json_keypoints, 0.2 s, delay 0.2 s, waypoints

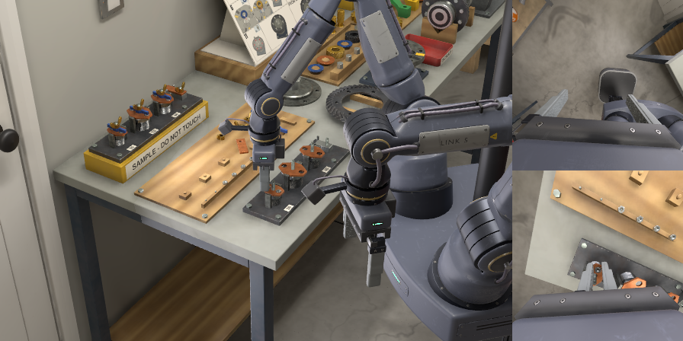R 376 -271 62, 0 0 -100, -26 -96 0, 15. L 343 285 309, 0 0 -100, 0 -100 0, 110. Base. Camera 718 1267 1210, -17 -80 -58, -98 21 -1
{"right": {"points": [376.5, -270.8, 182.1, 381.1, -254.0, 62.1, 371.8, -287.7, 62.1]}, "left": {"points": [342.9, 285.5, 428.9, 342.6, 220.5, 308.9, 342.6, 350.5, 308.9]}, "base": [0.0, 0.0, 0.000]}

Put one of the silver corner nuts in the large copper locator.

{"right": {"points": [388.5, -283.0, 227.4, 394.2, -264.4, 107.4, 383.9, -302.1, 107.4]}, "left": {"points": [341.9, 285.4, 429.7, 341.8, 220.4, 309.7, 341.8, 350.4, 309.7]}, "base": [0.1, 0.1, 0.001]}
